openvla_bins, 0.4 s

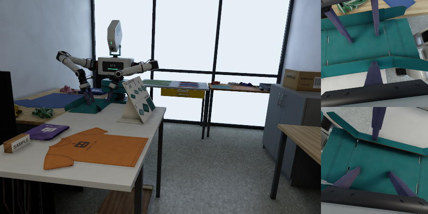R -593 -44 1985, 29 93 23, 1 24 -97, 109. L -457 -55 2002, -41 87 26, 10 -24 97, 0. Base. Camera 480, 4 -97 -24

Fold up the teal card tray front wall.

128 128 128 128 128 128 219 128 128 128 128 128 128 0 128 128 128
